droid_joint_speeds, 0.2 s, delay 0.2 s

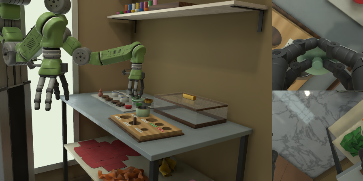R joints 36 -41 72 85 111 159 -15, 323 -373 209, 0 0 -100, 0 100 0, 126, tips 18 -74 147, 18 74 147, -18 74 147, -18 -74 147. L joints 3 3 34 68 131 133 20, 521 220 119, -1 0 -100, 32 95 0, 0, tips 18 6 146, 18 -7 146, -18 -15 146, -18 15 146. Torso joints 842. Base. Camera 737 -1199 429, -15 97 -19, 99 16 3

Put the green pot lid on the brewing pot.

[0.00, -0.01, 0.00, 0.01, 0.00, 0.00, 0.00, 0.00, 0.000, 0.000, 0.000, 0.000, 0.000, 0.000, 0.000, 0.000, 0.000, 0.000, 0.000, 0.000, -0.12, 0.23, -0.23, -0.16, 0.17, -0.27, 0.29, 1.00, 0.000, 0.000, 0.000, 0.000, 0.000, 0.000, 0.000, 0.000, 0.000, 0.000, 0.000, 0.000, 0.000, 0.000, 0.000, 0.00]
